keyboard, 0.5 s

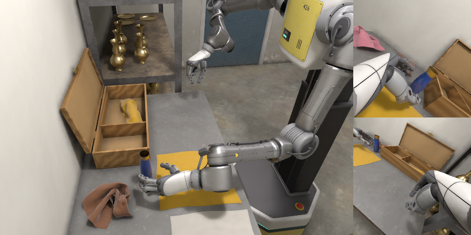R 89 608 1075, -2 98 -20, -94 -9 -33, 7, tips 16 34 134, 16 68 135, 7 47 80, -11 44 71. L -84 671 565, -63 34 70, 74 0 67, 75, tips 11 -6 134, 25 -96 136, 6 -96 135, -11 -96 131. Base. Camera 742, 0 61 79, 100 0 0

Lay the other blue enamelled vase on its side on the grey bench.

R> x1 L> a19 f9 w21 x1
